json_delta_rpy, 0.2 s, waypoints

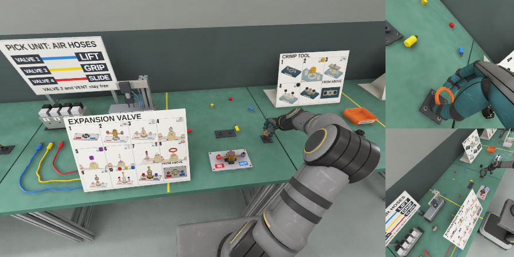R 519 -267 59, 0 0 -100, 100 -8 0, 30, tips 13 17 105, 18 59 105, 3 60 105. Base. Camera 20 149 656, 69 -7 -72, -11 -99 0

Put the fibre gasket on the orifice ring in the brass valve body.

{"arm": {"position": {"x": -26.0, "y": 55.7, "z": 29.9}, "rotation": {"roll": 0.0, "pitch": 0.0, "yaw": 11.1}, "grip": 0.19, "thumb": {"thumb_x": 0.1, "thumb_y": 6.9, "thumb_z": -0.9}, "index": {"index_x": -0.2, "index_y": -3.8, "index_z": -0.8}, "middle": {"middle_x": 0.1, "middle_y": -3.0, "middle_z": -0.7}}, "base": {"forward": 0.1, "left": 0.2, "turn_left": 0.0}}
